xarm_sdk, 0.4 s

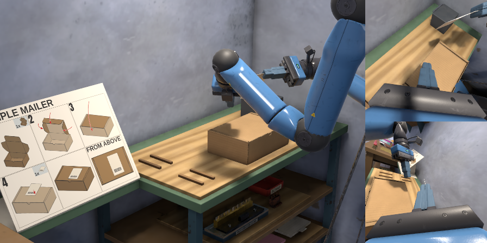R 461 -120 1080, 60 80 -2, 63 -46 63, 0. L 498 55 1023, 25 -62 -74, -93 -38 0, 0. Base. Camera -379 1650 1606, 52 -78 -34, -83 -55 0
right.set_servo_cartesian([461.0, -120.3, 1079.7, 91.5, -51.2, 142.2])
right.set_gripper_position(0)
left.set_servo_cartesian([497.7, 55.0, 1023.4, 179.8, -42.1, -67.7])
left.set_gripper_position(0)
base.move(0.0, 0.0, 0.0)

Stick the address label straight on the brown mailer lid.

right.set_servo_cartesian([429.5, -49.0, 1041.6, 89.7, -38.9, 165.9])
right.set_gripper_position(1)
left.set_servo_cartesian([497.8, 54.8, 1023.4, 179.8, -42.1, -67.7])
base.move(0.0, -0.2, 0.0)
